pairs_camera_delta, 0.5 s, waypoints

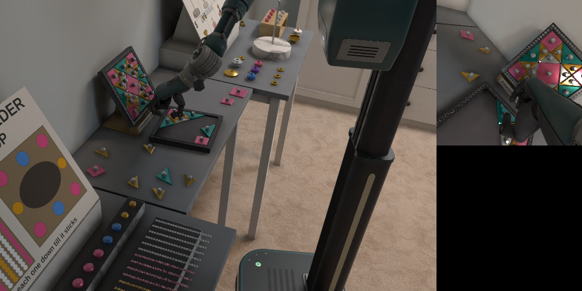R -162 -88 1434, -13 80 59, -99 -9 -10, 14, tips 17 26 107, 18 66 107, 7 44 70, -10 41 61, -22 40 55. Base. Camera 1640, 8 -80 -60

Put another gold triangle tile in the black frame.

position x=-43 y=+98 z=-156 rotation rx=-1.0 ry=+7.3 rz=+5.1 grip=-1 thumb thumb_x=+0 thumb_y=+0 thumb_z=+0 index index_x=+0 index_y=+0 index_z=+0 middle middle_x=+0 middle_y=-1 middle_z=+4 ring ring_x=+0 ring_y=+0 ring_z=+4 little little_x=+1 little_y=+0 little_z=+3 | base forward=+0 left=+0 turn_left=+0.0
